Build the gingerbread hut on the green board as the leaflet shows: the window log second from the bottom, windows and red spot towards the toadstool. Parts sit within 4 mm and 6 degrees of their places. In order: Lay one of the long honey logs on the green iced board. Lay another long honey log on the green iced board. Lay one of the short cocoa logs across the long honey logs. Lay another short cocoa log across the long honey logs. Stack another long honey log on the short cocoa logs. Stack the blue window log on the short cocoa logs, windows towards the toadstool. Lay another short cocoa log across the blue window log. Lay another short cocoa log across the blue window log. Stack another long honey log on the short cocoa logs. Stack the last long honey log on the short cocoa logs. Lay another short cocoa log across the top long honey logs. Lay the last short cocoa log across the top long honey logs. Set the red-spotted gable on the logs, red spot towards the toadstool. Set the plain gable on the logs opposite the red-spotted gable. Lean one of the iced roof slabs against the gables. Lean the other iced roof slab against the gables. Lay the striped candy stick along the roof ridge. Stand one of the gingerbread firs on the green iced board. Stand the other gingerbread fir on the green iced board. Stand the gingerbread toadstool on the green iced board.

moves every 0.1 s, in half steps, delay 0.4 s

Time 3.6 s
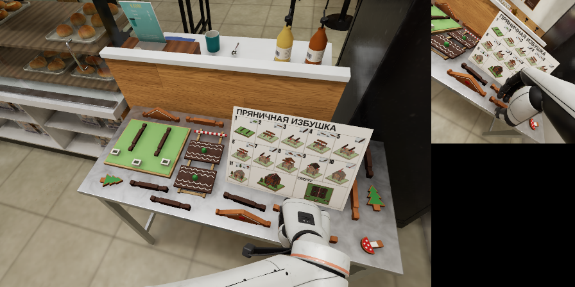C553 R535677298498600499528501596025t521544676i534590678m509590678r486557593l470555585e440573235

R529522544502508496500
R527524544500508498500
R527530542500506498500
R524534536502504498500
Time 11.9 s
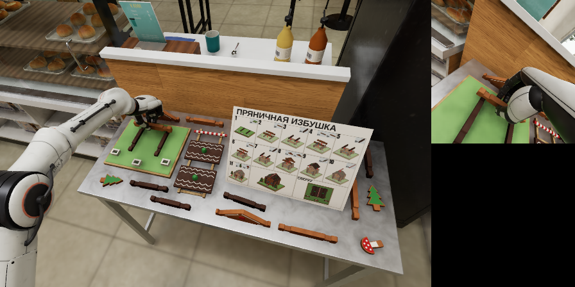C553 R411694424499600501527500596013t521549677i534584678m509583678r485560583l469558576e399595292

R500506498t500502500i500499500m500499500r500500501
Rt500501500i499500500m500501500l500500501
Rt500499500i500501500
Ri500502500m500502500
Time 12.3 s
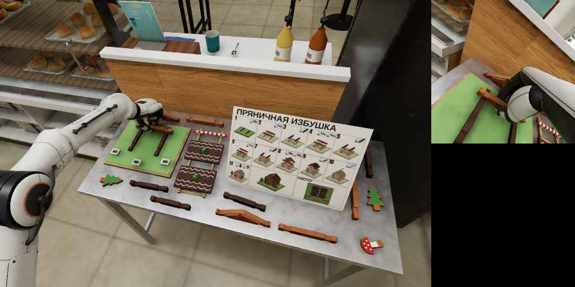C553 R412698424500600502527498596012t521550677i534584678m509583678r486560583l469558575e399596293

Rt500498500i500502500m500502500
Rt500497500i500503500m500503500
Rt500495500i500504500m500504500r500499503l500500502
Rr500498506l501498505
Rr500498506l501498505
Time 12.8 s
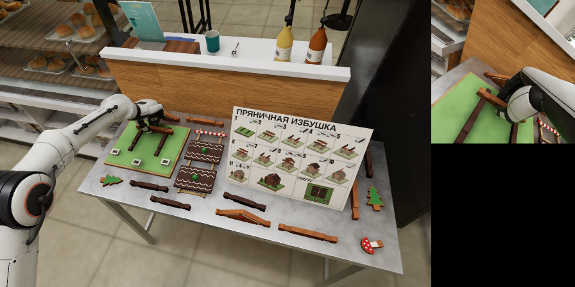C553 R412699424500600502527498596016t521548677i533586678m509585678r486560584l469558576e399596293

Rr500499506l501498504
Rr500500503l500500502
Rr500500503l501500503
hold
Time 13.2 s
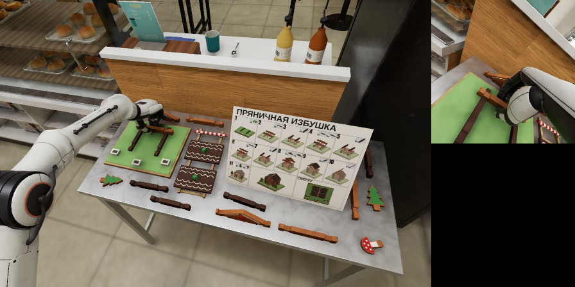C553 R412699424500600502527498596024t521543677i533590678m509589678r486558588l469556580e399596293

hold
R500480498
R500460496
R500436492
R500422484
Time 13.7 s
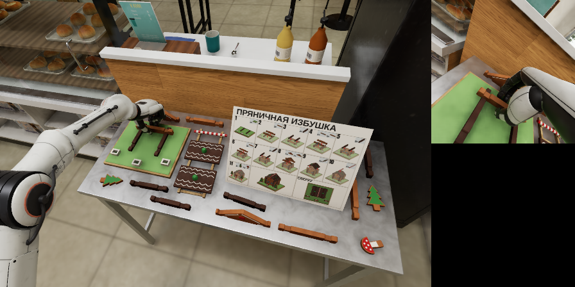C553 R412699424500600502527498596025t521543677i533590678m509590678r486557593l470556584e399596293

R498410472
R495402462
R495400458
R497402456
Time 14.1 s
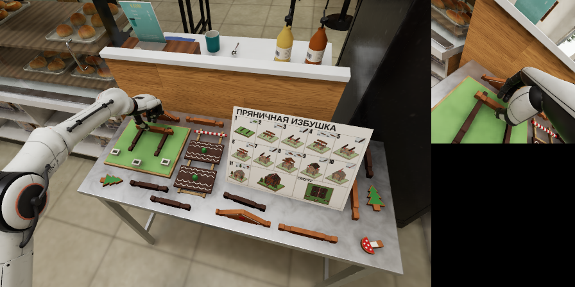C553 R412689423500600502527498596025t521543677i533590678m509590678r486557594l470556584e399593291

R497404454
R495402454
R495402454
R495404454
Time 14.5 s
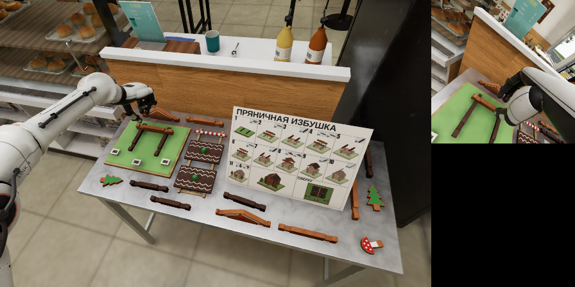C553 R411668415500600503527497596025t521543677i533590678m509590678r486557594l470556584e398582281

R497412454
R497422456
R497438462
R498456470
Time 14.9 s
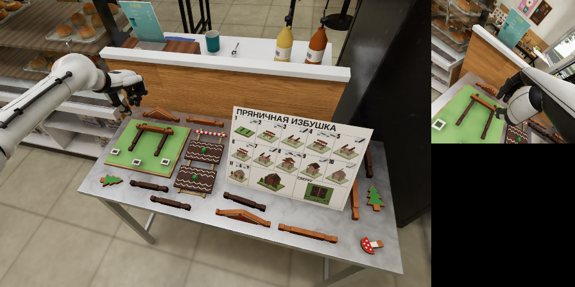C553 R410647406500600503527497596025t521543677i533590678m509590678r486557594l470556584e397573269

R498472476
R500480480
R500488486
hold
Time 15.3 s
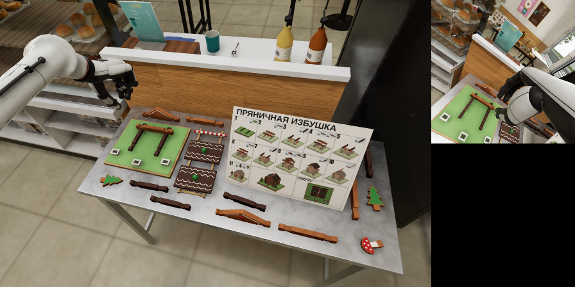C553 R409632397500600503527497596025t521543677i533590678m509590678r486557594l470556584e397567259

hold
hold
hold
B501496500
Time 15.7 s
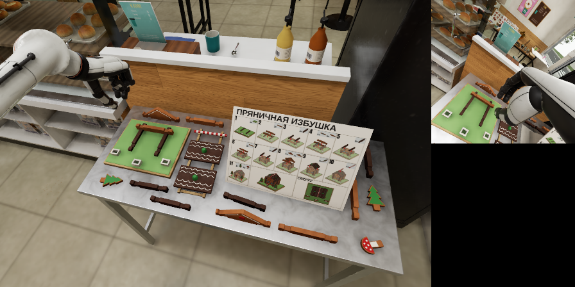C553 R409628394500600502527498596025t521543677i533590678m509590678r486557594l470556584e396565256

B502488500
B504479500
B506471500
B508463500
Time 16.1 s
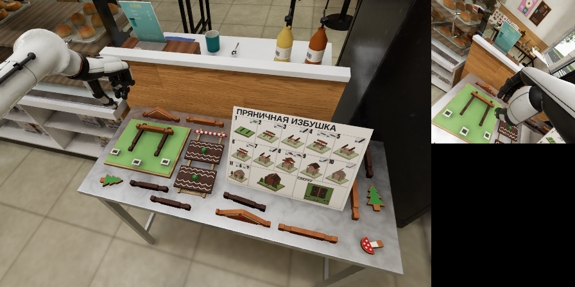C553 R409629394500600502527498596025t521543677i533590678m509590678r486557594l470556584e396566256

B509456499
B511449499
B512443500
B513440500
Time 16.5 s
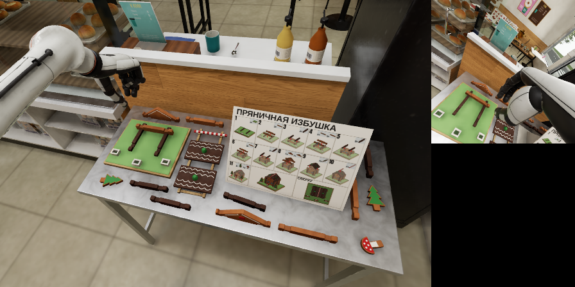C553 R419629396500600502527498596025t521543677i533590678m509590678r486557594l470556584e404566258

B513437499
B513434499
B514430499
B514432499
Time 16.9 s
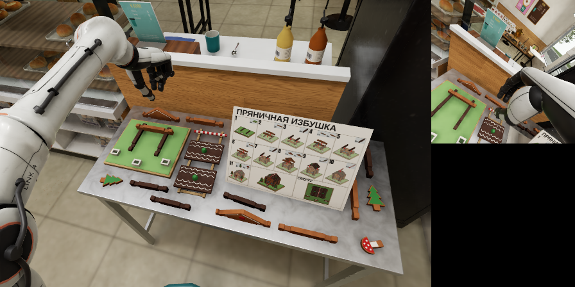C553 R442629402500600502527498596025t521543677i533590678m509590678r486557594l470556584e426566263

B514432500
B514433500
B513437499
B512442499
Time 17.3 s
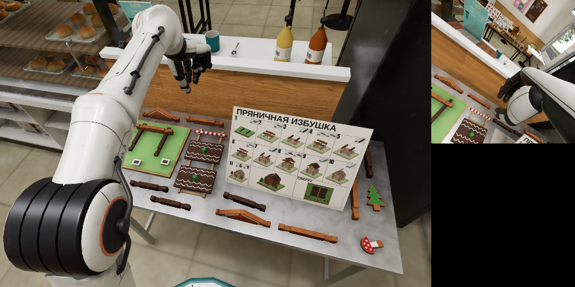C553 R472629408500600502527498596025t521543677i533590678m509590678r486557594l470556584e455566270

B511445500
B510451500
R500498498 B509458499
B508465499
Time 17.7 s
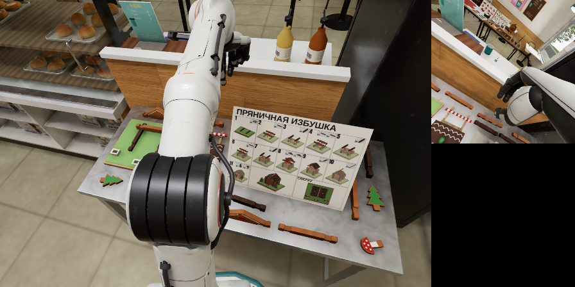C553 R500629415500600502527498596025t521543677i533590678m509590678r486557594l470556584e483566276

B506473500
B504482500
B502490500
hold
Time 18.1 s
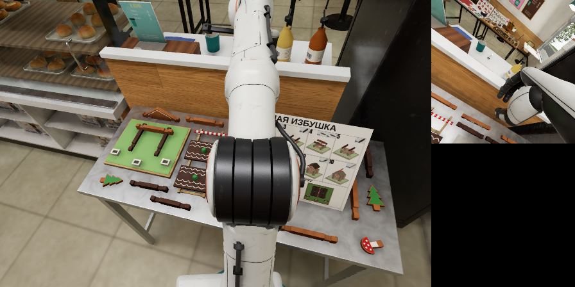C553 R521628420500600502528498596025t521543677i533590678m509590678r486557594l470556584e505566281

hold
hold
hold
hold
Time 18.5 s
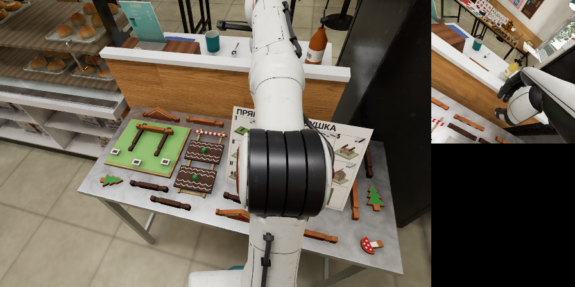C553 R528629421500600502528498596025t521543677i533590678m509590678r486557594l470556584e514566283

R488500496
R472504494
R456520493
R444540491
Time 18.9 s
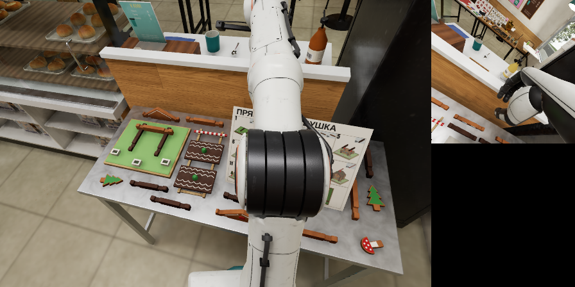C553 R527629421500600502528498596025t521543677i533590678m509590678r486557594l470556584e514566283

R434554491
R426562489
R424564493
R426566497
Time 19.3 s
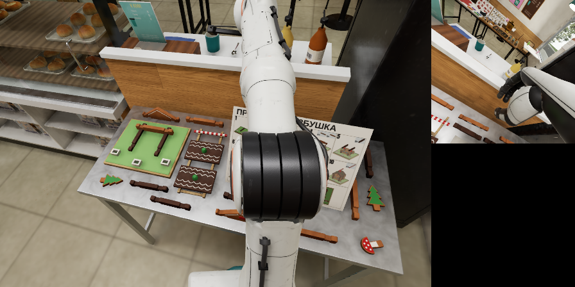C553 R520632420500600502528498596025t521543677i533590678m509590678r486557594l470556584e512565282

R428568503
R428572509
R432572517500500502500
R438574523
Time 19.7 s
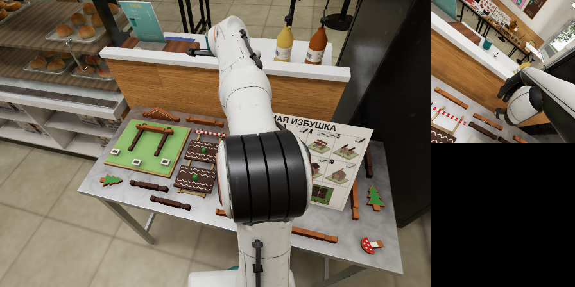C553 R504645419500600502528498596025t521543677i533590678m509590678r486557594l470556584e508565282

R442574529
R446574531
R446576535502498502500
R452576535
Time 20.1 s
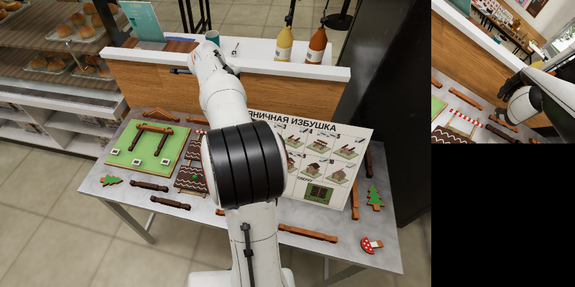C553 R489662422500600501528499596025t521543677i533590678m509590678r486557594l470556584e503568289

R460572531
R470564524
R480550514502500502500
R488538508
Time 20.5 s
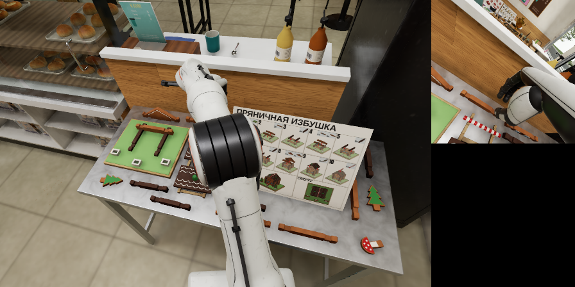C553 R477679429500600500527500596025t521543677i533590678m509590678r486557594l470556584e497576300

R498528504
R502522500
R502510500
R502502500500500500500
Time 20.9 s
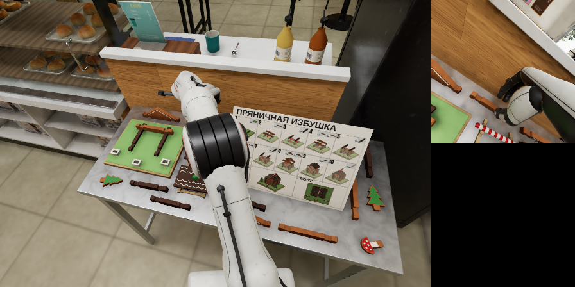C553 R470692434499600500527500596025t521543677i533590678m509590678r486557594l470556584e493585309

R502498498
hold
hold
R504502496
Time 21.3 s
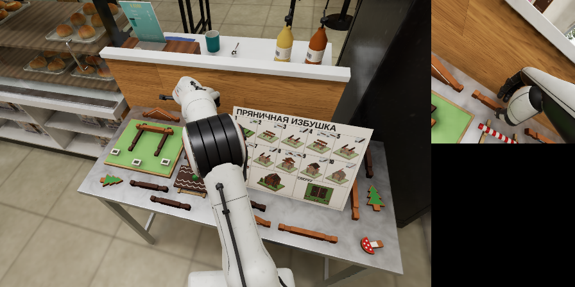C553 R469697435499600501527499596025t521543677i533590678m509590678r486557594l470556584e492587311

R506510496
R504522496
R502528498t500504500i500496500m500496500
R502524498t500506500i500494500m500494500
R502516498502500500500t500503499i500497499m500498499
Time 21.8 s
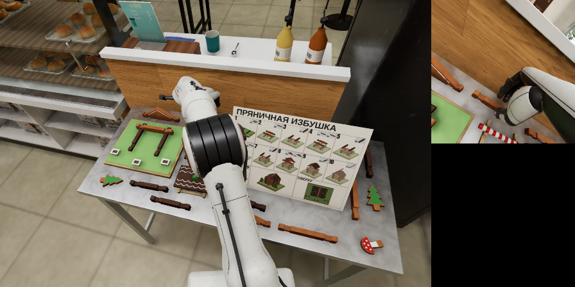C553 R470697434499600501527500596025t521543677i533590678m509590678r486557594l470556584e492587311

Rt501505499i500497499m500497499r500500499
Rt500502500i500498500r500499500
Rt500504499i500497500m500497499r500500499
Rt501509497i499495498m500495498r500500496l500500497
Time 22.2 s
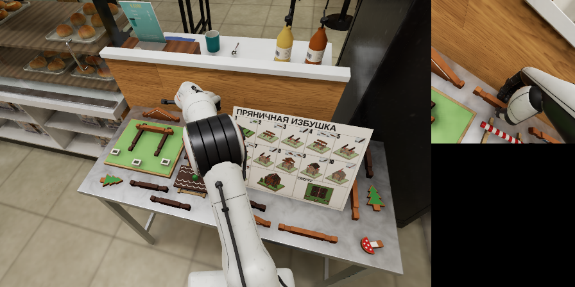C553 R470703434499600500527500596018t521546677i533586679m509586679r486557594l470556584e492589312

R502496498t501512496i499494498m500494498l501500496
R502480498r500500496l501501496
R498462496r500500496l501501496
R484444488t501512497i499494498m499494498r500501496
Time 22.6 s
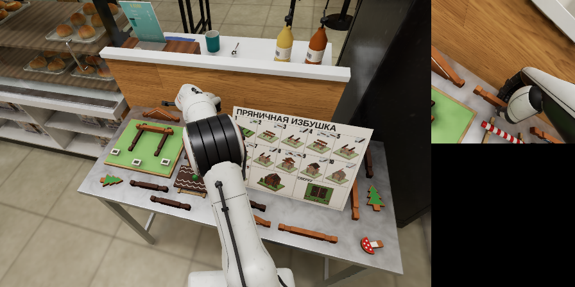C553 R470704434499600501527499596014t521549677i534584678m509584678r486557593l470556584e492590313

R466438478r500501496l500501497
R444442467r500501496l500501497
R423452455t501510497m500495498r500501496l500501497
R415466449t501509498i499495499m500496498r499501496l500501497
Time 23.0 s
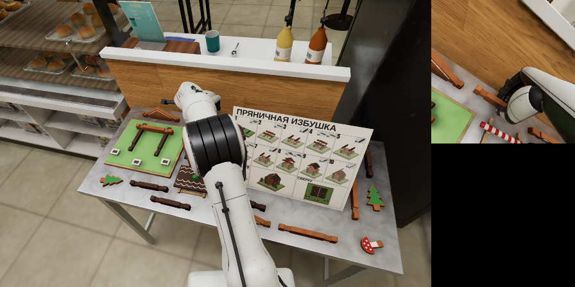C553 R470700434499600501527499596011t522551676i533583678m509583678r486557588l470556579e492588311

R411476449t501507498i499496499r499501497l500501497
R409482447t500506498m500497498r499502498l500501498
R409484447t500505498i500497499m500498499
R409488445t500504499i500498499r500502500
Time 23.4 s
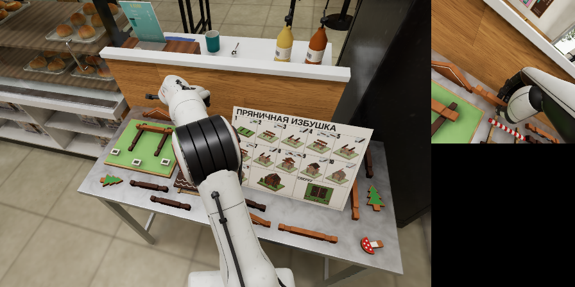C553 R458688428499600502527499596011t522551676i533583678m508583678r486558583l470558575e488582304

R409490447t501506498i500497499r500501501l501500501
R409496447t501509497i499496498m500496498r500501500
R413502449500500500500t501511497i499495498m500495498
R421514453t501512497l500500499
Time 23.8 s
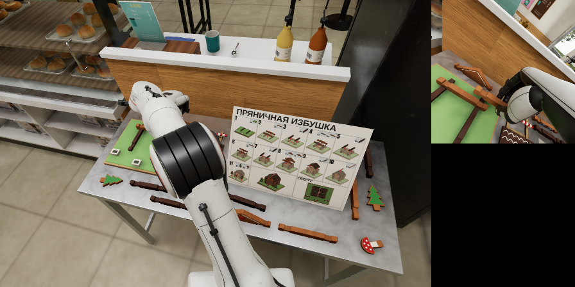C553 R438684417499600502527498596012t521550676i533583678m509583677r486560580l469559573e482580298

R433524461i499494499r500500499
R454532473m499494498
R476534484i499494498
R492530492t501509497m500495498
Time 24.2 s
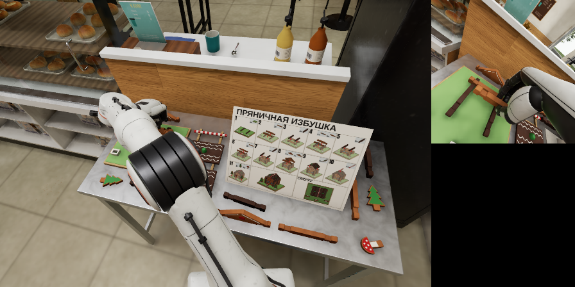C553 R419683406500600502527498596011t521550676i533583677m509583677r486561581l469559573e474581294

R498524496t501507498i499496499m500496499
R502510498t501506498i500497499m500497499
hold
hold
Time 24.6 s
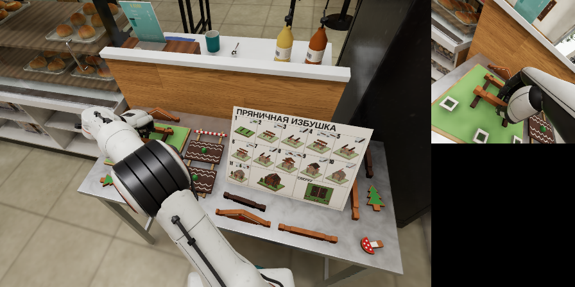C553 R408690400500600502527498596011t521550676i533583678m508583678r486561580l469559572e467585294

hold
R502504498504500498500t500508498i499496499m500496498
R502510496506500496500t500509498
R500516496i499495499
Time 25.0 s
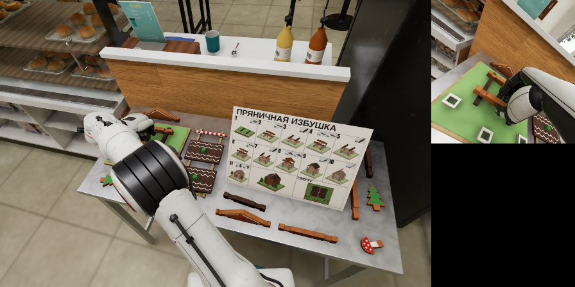C553 R407694399500600502527498596012t522550676i534583678m509583678r486561580l469559572e467586295

R502516498
R504514498502500500500
R502508498t501505499i499497499m500497499
R502504498t500502500i500499500m500499500
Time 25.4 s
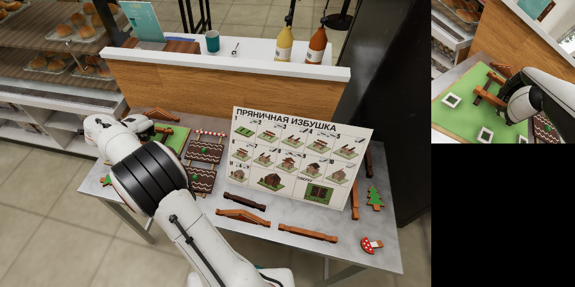C553 R407695399501600504527496596012t521550676i534583678m509583678r486561580l469559572e466586295

Rt500499500i500501500m500501500
Ri500502500m500501500
R502498498t500498500i500502500m500502500
Rt500498500i500503500m500503500
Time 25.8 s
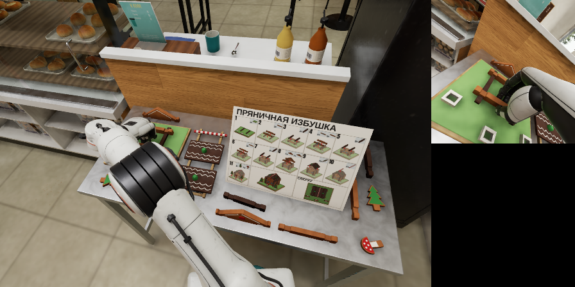C553 R407698399501600505527495596012t521550677i534583678m509583678r486561580l469559572e465587295

Rt500495500i500505500m500505500r500499502l500499502
Rt500496500r500498506
Rr500498505l501497507
Rr500498510l501499504
Rr500499507l502497505
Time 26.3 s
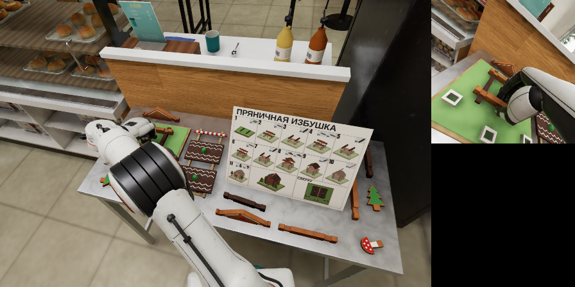C553 R407699399501600505527495596017t521547677i534586678m509586678r486561580l469559572e465587295

Rr500499506l501498504
Rr500500503l501498504
hold
Rl500501502
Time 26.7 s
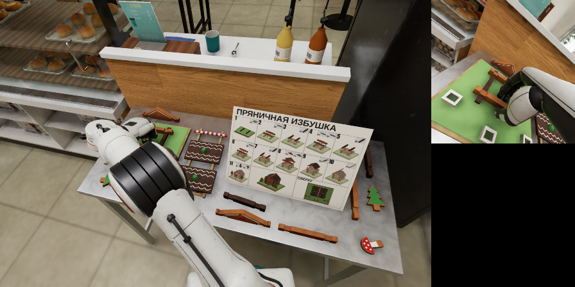C553 R407699399501600505527495596025t521544677i534590678m509590678r486558587l469556578e465587295

R502494498
R502480498l500501502
R504464496t500499500m500501500
R512452480
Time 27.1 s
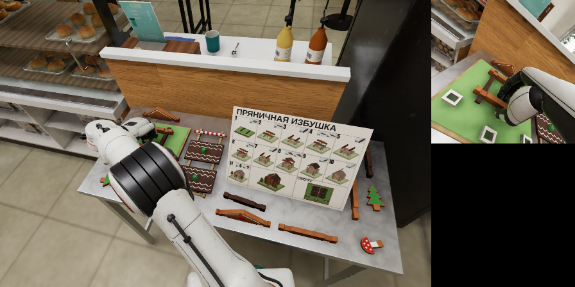C553 R407699399501600505527495596025t521543677i534590678m509590678r486557594l470554583e465587295

R521450460498500498500
R533460438498500496500
R543474419496500496500
R547486409496500494500
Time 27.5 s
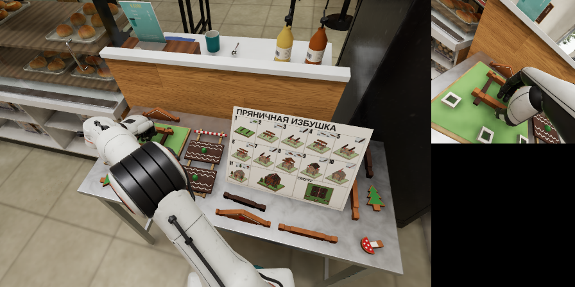C553 R408694399501600505527495596025t521543677i534590678m509590678r486557594l470555585e466586294

R547490407496500494500
R549492405494500494500
R549492407494500492500
R549494409494500492500
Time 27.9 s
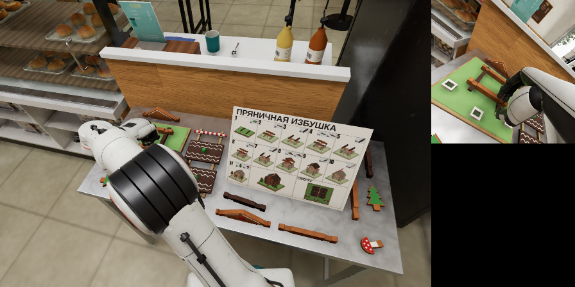C553 R415686384503600504527495596026t521542677i534590678m509591678r486557594l470555585e473576285

R549498407494500492500
R549502407494502494500
R545510411492500494500
R541520421492500492500
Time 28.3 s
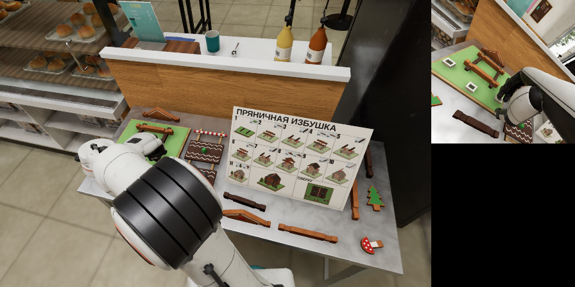C553 R425685365507600502526496596026t521542677i534590678m509591678r486557594l470555585e481567273

R535530436494500492500
R521536456494500494500
R514536476
R508532488496500496500
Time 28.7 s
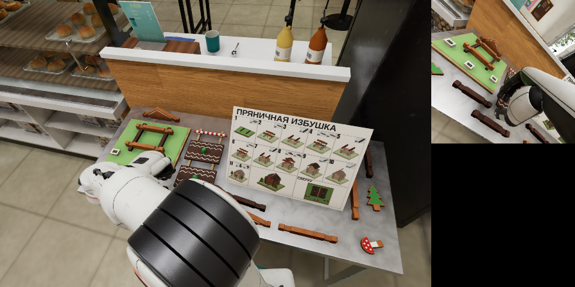C553 R436686345511599499526498597026t521542677i534590678m509591678r486557594l470555585e490561263

R504524494
R502512498
hold
R502498500
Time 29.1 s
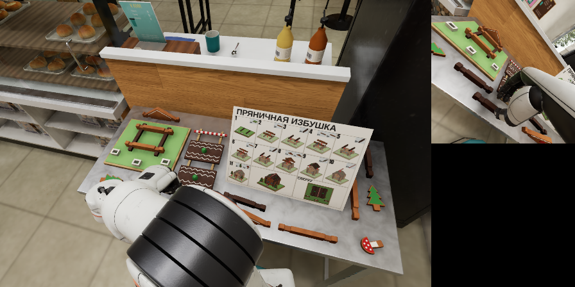C553 R440694337515599497526499597026t521542677i534590678m509591678r486557594l470555585e491561261

hold
hold
hold
R502500500
R502500502
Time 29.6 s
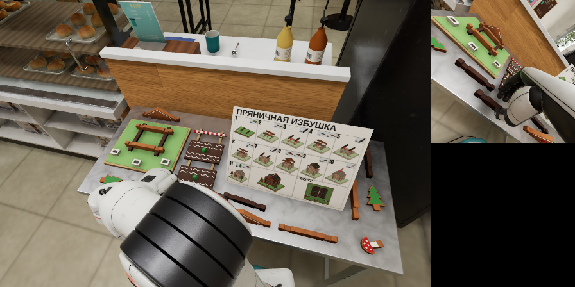C553 R440696337516599496526500597026t521542677i534590678m509591678r486557594l470555585e489562262

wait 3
R502504498
R502512498500502502500
R502524498
R502532498t500504500i500496500m500496500
